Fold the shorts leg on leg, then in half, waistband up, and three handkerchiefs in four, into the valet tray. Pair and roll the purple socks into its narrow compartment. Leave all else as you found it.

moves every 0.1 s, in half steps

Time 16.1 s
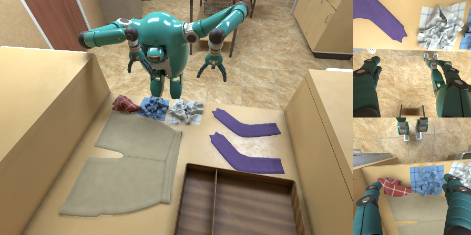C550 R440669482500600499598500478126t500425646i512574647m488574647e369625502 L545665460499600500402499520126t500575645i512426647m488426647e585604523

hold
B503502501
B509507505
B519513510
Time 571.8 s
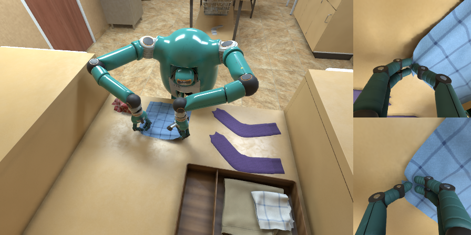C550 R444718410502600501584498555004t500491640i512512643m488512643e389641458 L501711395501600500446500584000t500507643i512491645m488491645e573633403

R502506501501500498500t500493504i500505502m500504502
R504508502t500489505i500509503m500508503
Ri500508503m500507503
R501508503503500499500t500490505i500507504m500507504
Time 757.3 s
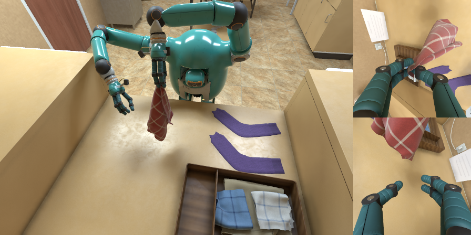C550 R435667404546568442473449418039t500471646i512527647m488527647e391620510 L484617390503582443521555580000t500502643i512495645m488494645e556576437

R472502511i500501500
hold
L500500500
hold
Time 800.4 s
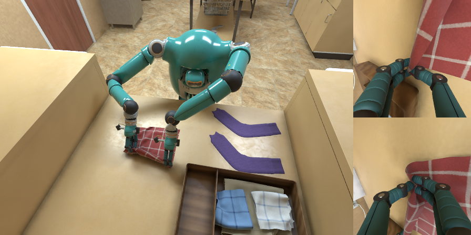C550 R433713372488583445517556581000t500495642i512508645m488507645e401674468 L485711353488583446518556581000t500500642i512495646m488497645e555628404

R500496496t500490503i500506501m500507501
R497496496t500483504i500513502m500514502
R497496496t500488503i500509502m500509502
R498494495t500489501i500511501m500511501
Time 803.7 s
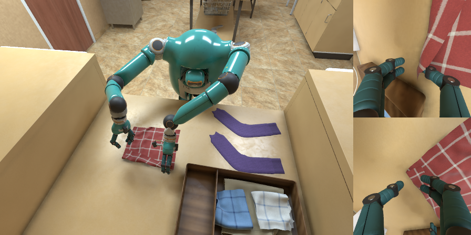C550 R427696373487597479572523566034t500474645i512525647m488525647e410664451 L482712346488581443517558579032t500525646i512476647m488475647e552632405

L491498478t500501499
L493494483
L494484486502500501500
L494474490507500499500
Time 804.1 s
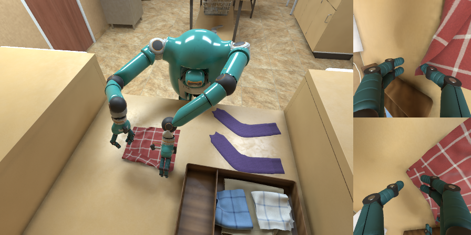C550 R427696373487597479572523566034t500474645i512525647m488525647e410664451 L481711342488580442517560579034t500526645i512475647m488475647e550634405

L496466494507500499500
L497468496505500498500
L499480497503500499500
L498492499
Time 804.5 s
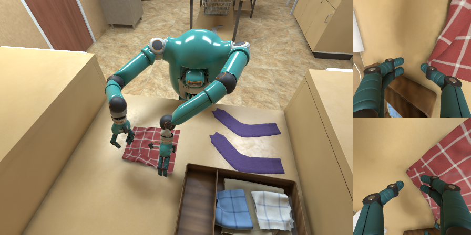C550 R427696373487597479572523566034t500474645i512525647m488525647e410664451 L480705341489583445517556581034t500526645i512475647m488475647e550632406

hold
hold
R500500504503490499500t500499500i500501500m500502500 L502486514508500497500t500501500i500498500m500499499
R499500511505480498500t500497500i500503500m500503500 L503470530518500496500t500503500i500497500m500497499
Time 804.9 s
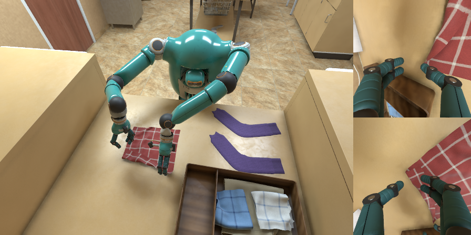C550 R427696373488597480570523568034t500474645i512525647m488525647e410664451 L480704342489584447518554582034t500527645i512475647m488475647e550631406

R497498514508472497500 L504464540522500496500m500497500
R499500515508470497500t500496500i500503500m500504500 L506470546522500496500t500503500i500497500m500496500
R497500514508470497500i500502500 L507476548525500495500
R499500515509468496500i500502500e489488508 L507482548525500495500t500502500i500497500
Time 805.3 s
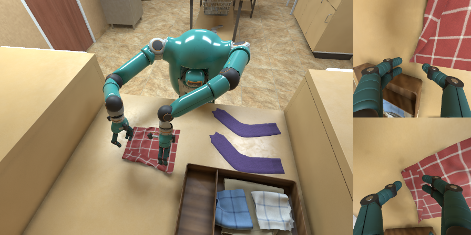C550 R427696377495599484552516584043t500469645i512529647m488529647e408662453 L482697353492593464519537591042t500530645i512471647m488471646e552626406

R499500515511468496500e491484504 L508490551527498496500i500498500
R499502515510468498500t500499500i500502500m500501500e492480503 L506496555528498494500m500499500
R501506516511470501500i500501500e495484502 L507502553528498494500t500501500
R502508514511472501500e495484502 L507508553525496495500
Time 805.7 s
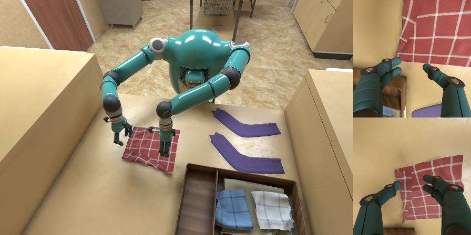C550 R427697380498600492531509595045t500468645i512530647m488530647e406659454 L483696365497598483519518597044t500531645i512470647m488470646e553625405

R500510513509472500500e495482502 L509514549525496495500
R499508511509476500500e497486501 L507512544522498496500
R501506507507486499500 L504508527513498497500
hold
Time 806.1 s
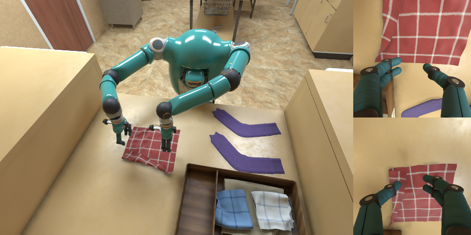C550 R427699382500600497518503598045t500468645i512530647m488530647e406656454 L484699373499600495517505598045t500532645i512470647m488470646e553627405

hold
hold
R526502497 L500502500502500501500
R553506493500498500500e516496481 L502506501504500500500
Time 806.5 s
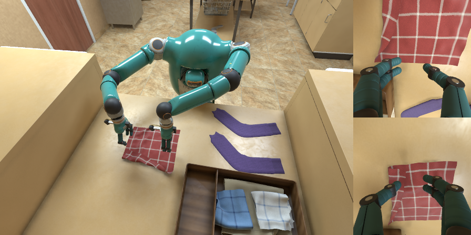C550 R431699382500600497518503598045t500468645i512530647m488530647e406657453 L484699373499600496517505598045t500532645i512470647m488470646e553627405

R565514491502498501500e520492474 L504514500
R560518492503500499500e522498475 L504520500503500499500
R550528494504500497500 L504530500505500498500
R539528493503498499500 L502528501505500498500
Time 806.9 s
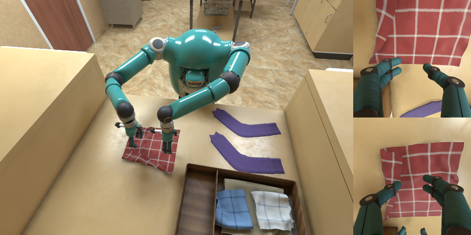C550 R443704380500600499517501599045t500468645i512530647m488530647e411657448 L485703373500600499517501599045t500532645i512470647m488470646e553630405

R531538496 L502538501
R521544497 L502544501
R512550499 L500548500
R506550501 L500548500
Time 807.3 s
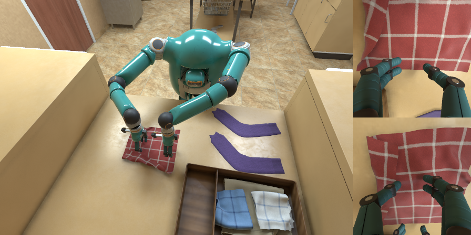C550 R447713380500600500516500599045t500468645i512530647m488530647e414661446 L486713373500600500517500599045t500532645i512470647m488470646e551636405

R503530499 L500532500
R500510500
R500500500500500500500
hold
L500502500
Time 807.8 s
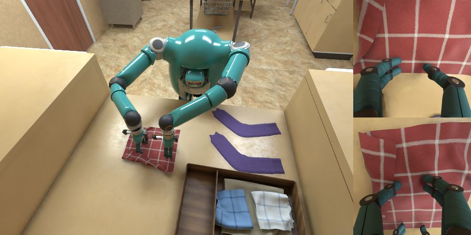C550 R447716380500600500516500599045t500468645i512530647m488530647e414663447 L486715373500600500517500599045t500532645i512470647m488470646e551638405

R500504500 L500504500
R500506500 L500508500
R500508500 L500510500
R500508500 L500510500
